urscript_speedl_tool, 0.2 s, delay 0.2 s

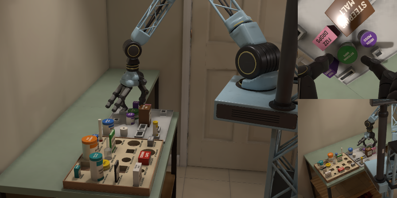R -82 640 1666, 0 100 0, -82 0 -57, 67, tips 0 -46 176, 30 124 157, 0 44 178, -30 125 157. Camera 717, 0 34 94, 100 1 0

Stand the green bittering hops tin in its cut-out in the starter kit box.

speedl(in_tool([0.001, 0.003, 0.033, 0.00, 0.00, 0.00]), a=5)
rq_move(142)
set_thumb([0.000, 0.000, 0.000])
set_index([0.000, 0.000, 0.000])
set_middle([0.000, 0.000, 0.000])
set_ring([0.000, 0.000, 0.000])
